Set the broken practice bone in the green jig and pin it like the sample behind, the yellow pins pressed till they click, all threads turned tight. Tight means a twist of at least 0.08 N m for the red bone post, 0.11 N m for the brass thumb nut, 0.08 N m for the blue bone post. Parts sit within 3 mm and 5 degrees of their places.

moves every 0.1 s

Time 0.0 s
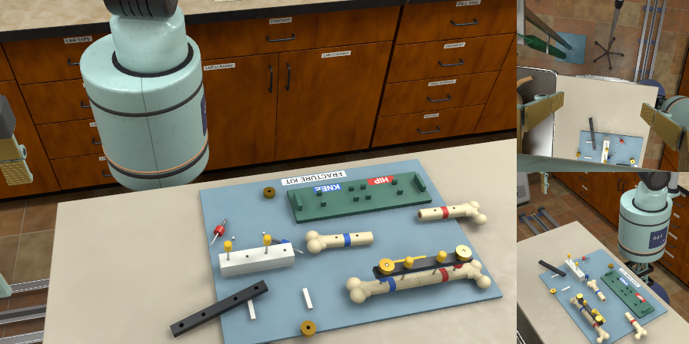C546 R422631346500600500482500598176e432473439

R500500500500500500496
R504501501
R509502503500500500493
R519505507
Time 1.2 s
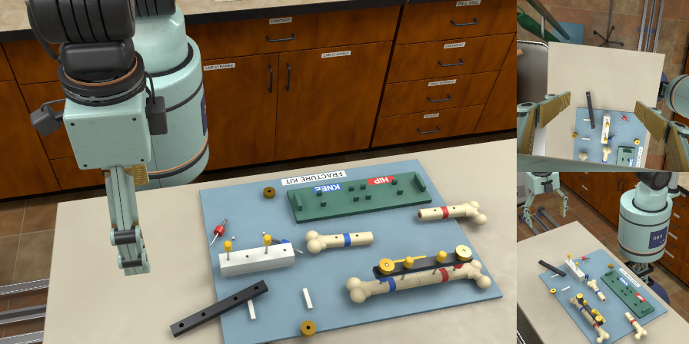C546 R462641361498600500484500599154e449472442

R549513518500500498497
R549512517
R548512517501500498500
R546512516
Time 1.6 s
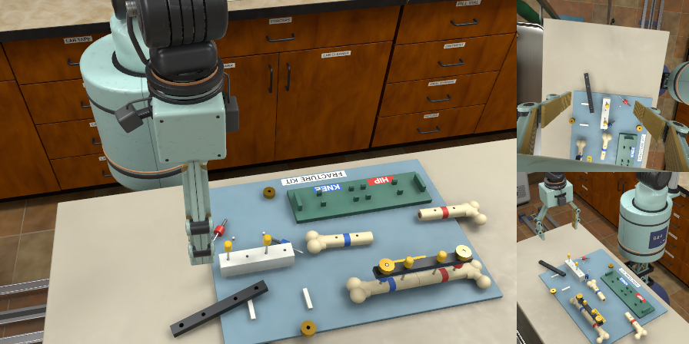C546 R483646368498600499484500599151e460472442

R541511515501501497500
R531508512
R521505507
R512503503
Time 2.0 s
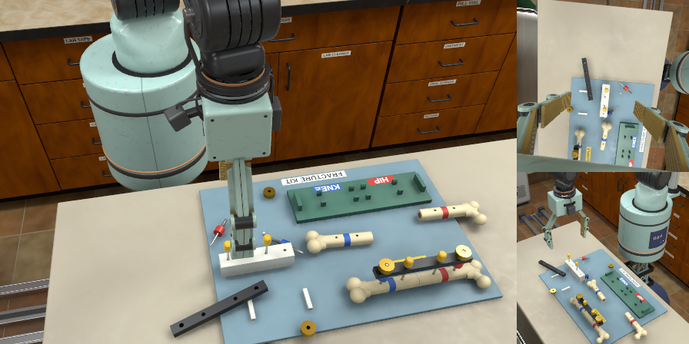C546 R495649372499600499485500599151e467474442

R504501501
hold
hold
R501501500500500500477
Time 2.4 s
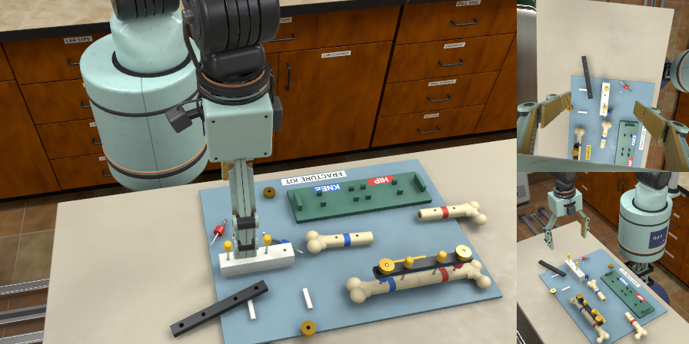C546 R495650372500600500485500599151e467474442

R506503502
R513507504500500500460
R524513508500501500460
R534519511500501500460
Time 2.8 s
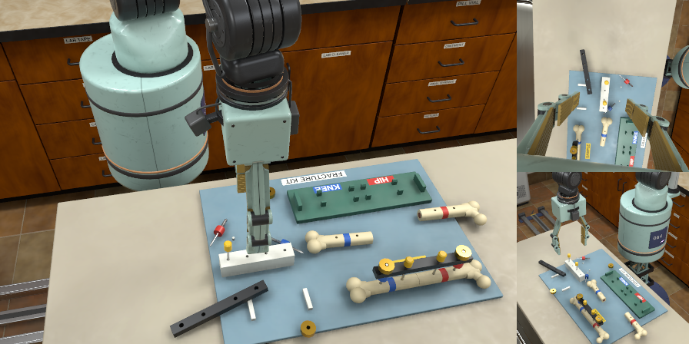C546 R503654375499600500486500599109e471475441

R542523514500501500466
R545525516500500499460
R547525516500501498472
R548526517500501498467
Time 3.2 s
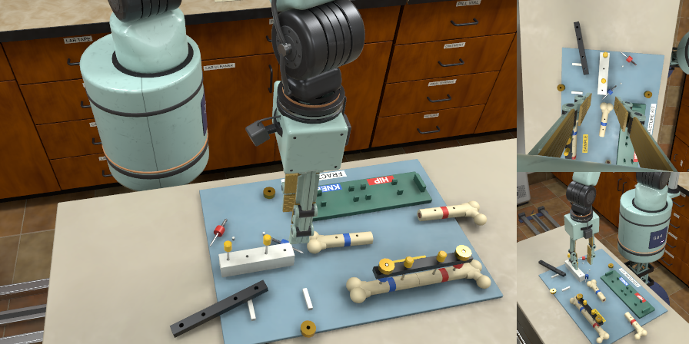C546 R522664381499600500487500599056e485481437

R548526516
R546526516500501498500
R540524514
R532521511
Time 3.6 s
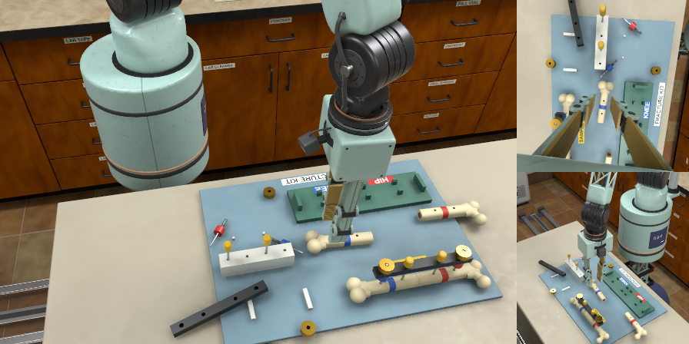C546 R540675388498600499488500599040e501488435

R520515507501500498500
R510510503
hold
hold
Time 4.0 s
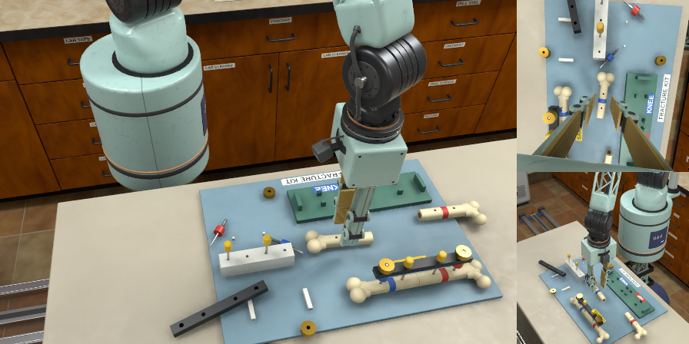C546 R545679389499600500488500599040e507492433

hold
R500500500
R500501500
R500504500
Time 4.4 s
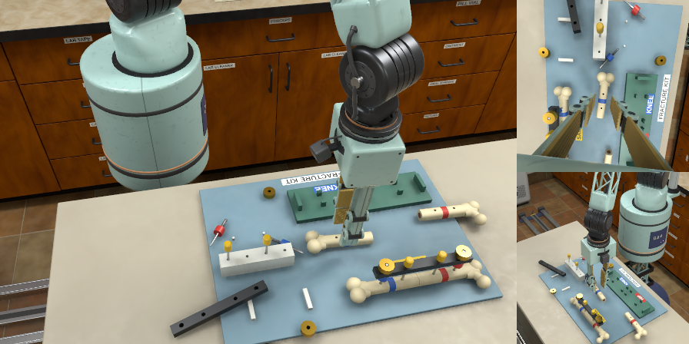C546 R544679389500600500488500599040e506492433

R500509500
R500514500
R500517500
R500515500
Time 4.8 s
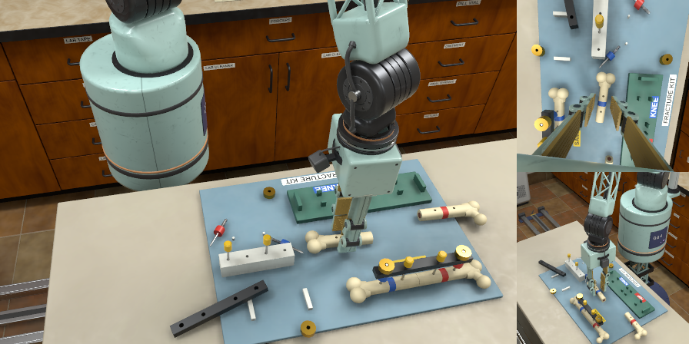C546 R544685389500600501488499599040e509495430

R500510500
hold
R500501500
hold
R500500500500500500472
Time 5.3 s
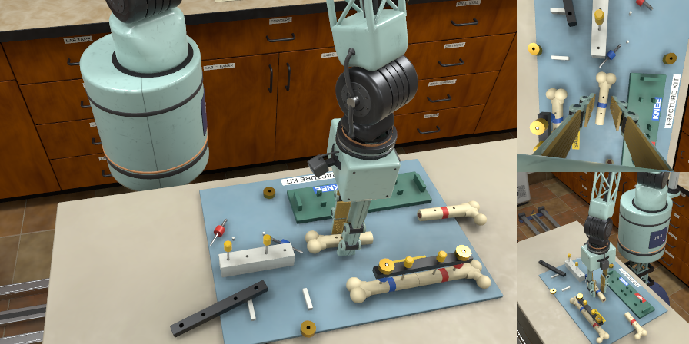C546 R544687389500600500488500599040e510497428

hold
hold
hold
hold
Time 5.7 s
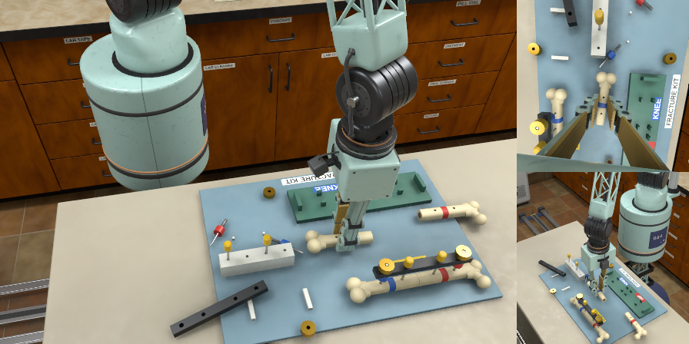C546 R544687389500600500488500599021e510497428

hold
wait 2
R500496500
R500492501
R499485505
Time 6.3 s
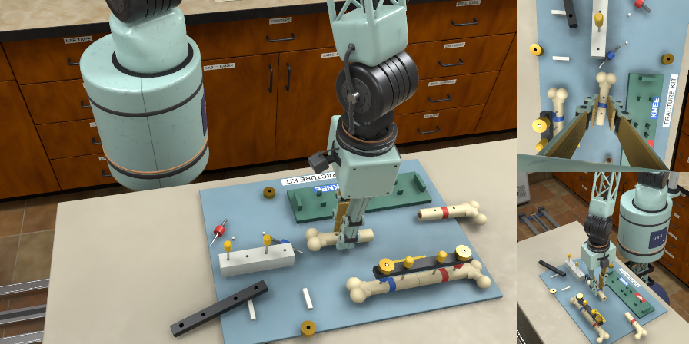C546 R544685389500600500488500599021e509496429

R499480511500499500500
R499478522500498500500
R498482533500497500500
R498489540500496500500
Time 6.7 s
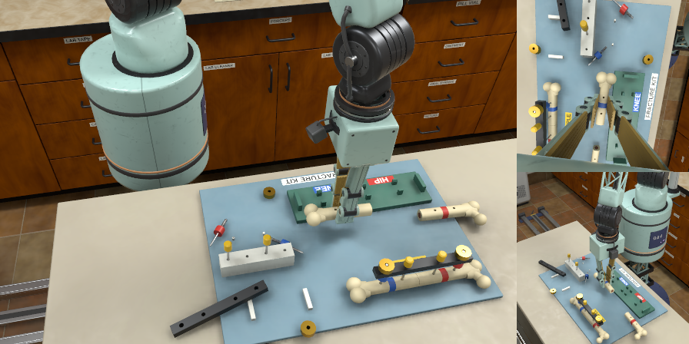C546 R544676400501600499485501599021e505488439

R497496543501496501500
R497502537502497501500
R498504527502498501500
R499504515502498500500
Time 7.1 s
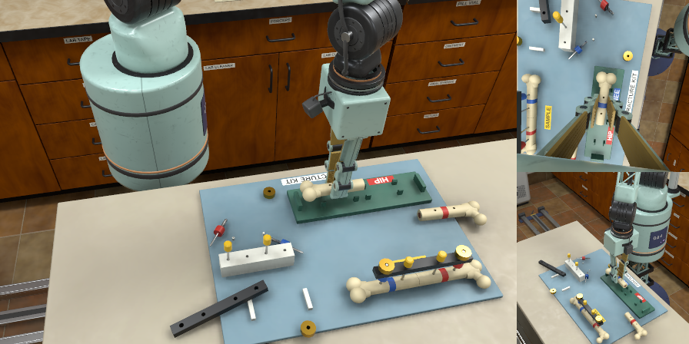C546 R543677414500600499481501598021e507485448

R500504506
R499503502
hold
hold
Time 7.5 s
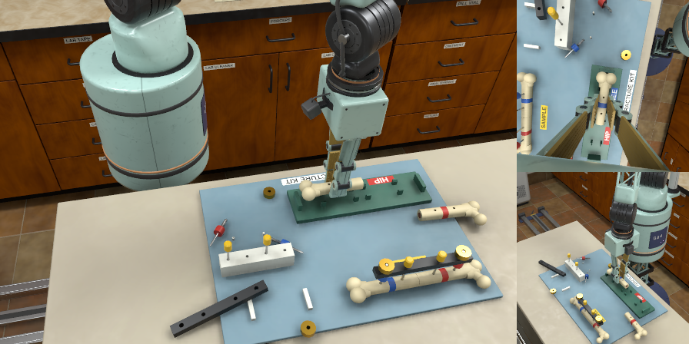C546 R543678415500600500480500598021e507485447

hold
R500502500
R500504500
R501507500
R500509500
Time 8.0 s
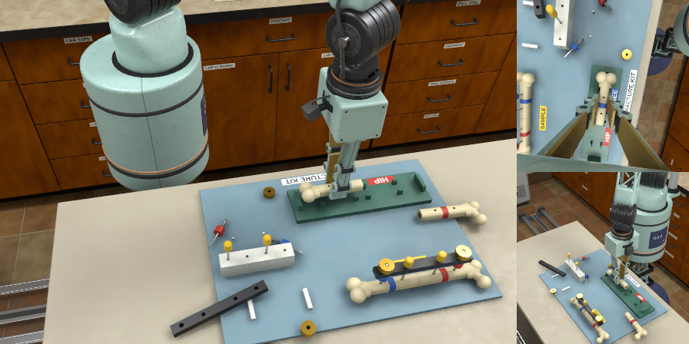C546 R543680415500600500480500598021e509486446

R500510500
R500510500
R500508500
R500505500500500500515
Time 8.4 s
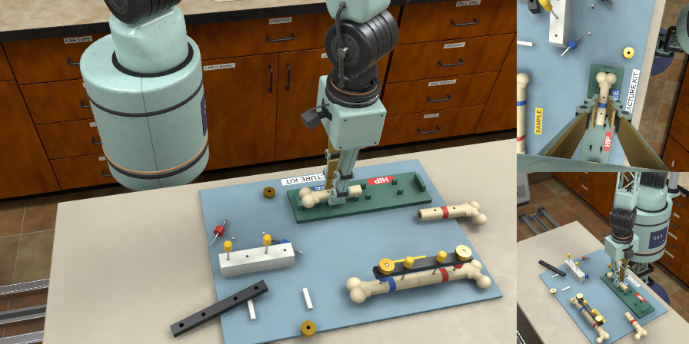C546 R543684415500600500480500598021e511489444

hold
hold
R500501500
hold
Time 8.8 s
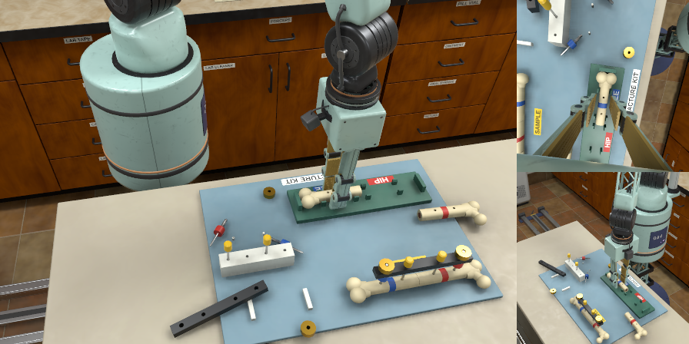C546 R543684415500600500480500598036e512489443

hold
R500495500
R501490500
R505484499
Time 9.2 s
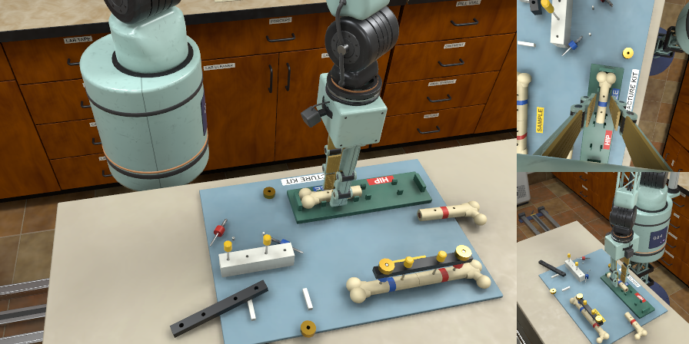C546 R543682415500600500480500598036e511488444

R511481498501501500500
R524484496
R537489494502501500500
R548496492
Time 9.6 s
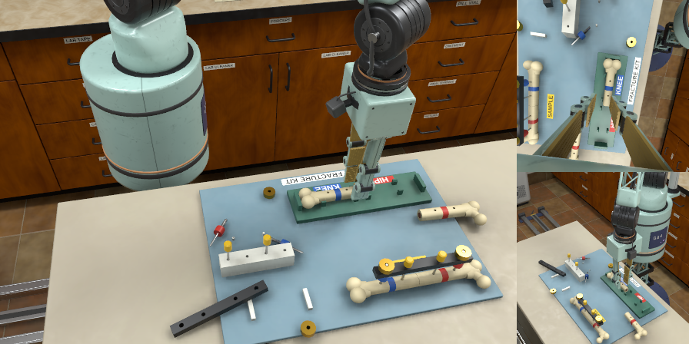C546 R552675414500600501481499598036e511486448

R553500491502501500500
R555502491503501499500
R556502490503502499500
R556501490502502498500
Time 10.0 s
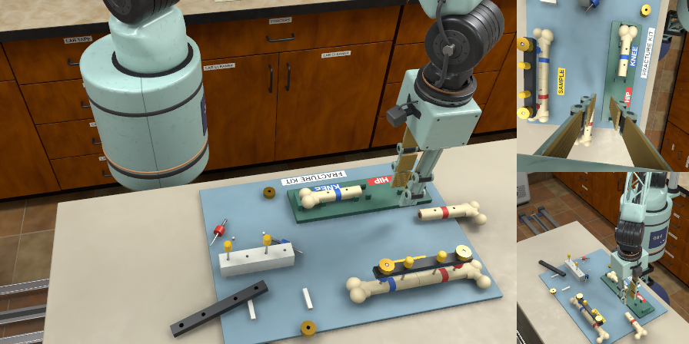C546 R578675409498600506484494599036e523494446

R554503492502501498500
R546504493
R538506493501501497500
R524506496
